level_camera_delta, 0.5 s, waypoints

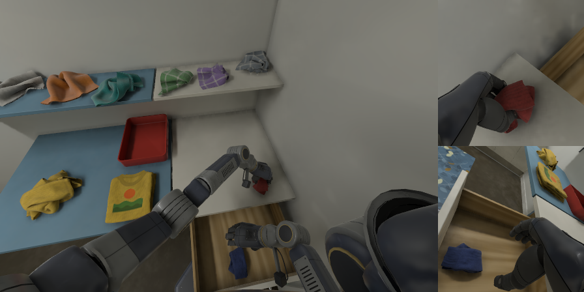R 87 717 90, 0 100 0, -99 0 17, 79, tips 15 0 124, 21 93 125, 4 94 125, -12 94 122, -28 95 107. L 187 714 336, 2 100 0, -100 2 3, 4, tips 17 -44 119, 21 -62 124, 4 -64 123, -13 -64 122, -28 -66 110. Base. Head -10 52. Camera 1490, 0 79 61, 100 0 0

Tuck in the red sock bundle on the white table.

Rt500500500i500500500m500500500r500500500l500500500 L500500500500500500506t498509504i500503501m500502500r500507500l500506500 B500500500
